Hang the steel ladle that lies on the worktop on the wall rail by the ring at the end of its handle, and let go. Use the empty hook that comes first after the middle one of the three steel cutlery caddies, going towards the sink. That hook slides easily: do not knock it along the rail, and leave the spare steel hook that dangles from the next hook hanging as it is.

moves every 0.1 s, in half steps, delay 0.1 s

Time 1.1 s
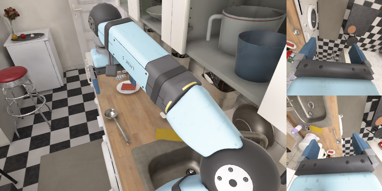C536 R480572361500600500406500466094e534561284 L356568361500600500406500466094e308542276

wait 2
R501502502501502502500
R501504502502506506500
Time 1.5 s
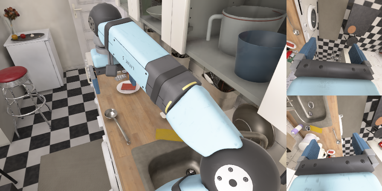C536 R480572361500600500406500466094e534561284 L356568361500600500406500466094e308542276

R502508503503510512500
R503510505504514517500e514514488
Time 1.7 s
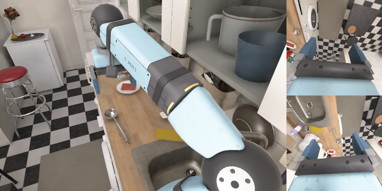C536 R480572361497600501405497469094e535561284 L356568361500600500406500466094e308542276

R503512505505516521500e516516484
R502512506505520525500e520522484
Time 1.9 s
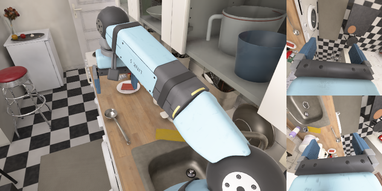C536 R480574362490599503404491475094e536563283 L356568361500600500406500466094e308542276

R501514509504526531500e526530485
R501516512502528535500e529534485
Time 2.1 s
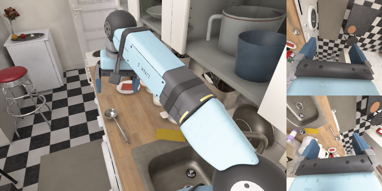C536 R480575363480598506403481483094e539566281 L356568361500600500406500466094e308542276

R500514514501530540500e530538484
R500512517500534546500e532544483
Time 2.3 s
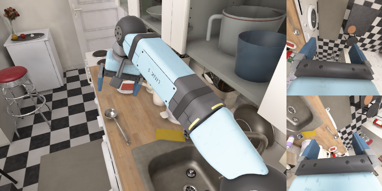C536 R480577364467594510406467493094e542569280 L356567361500600500406500466094e308542276

R497510517496538551500e535550484
R496506519491540554500e534554486
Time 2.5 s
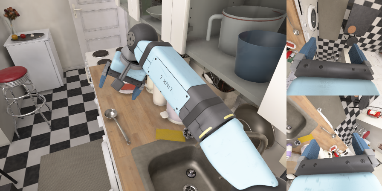C536 R480578366452586515413450506094e546574278 L356568361500600500406500466094e308542276

R494504523487540560500e535560491
R494500526481540564500
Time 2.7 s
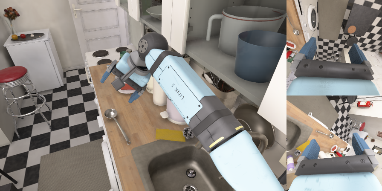C536 R480579368437575520428433521094e549580276 L356568361500600500406500466094e308542276

R494496531477540569500
R495494532472538572500e530570501
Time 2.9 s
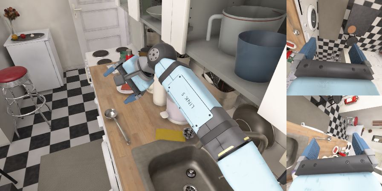C536 R479579372423558526452420537094e553587275 L356568361500600500406500466094e308542276

R497490534464536575500e528574510
R497488538458532577500e524572517
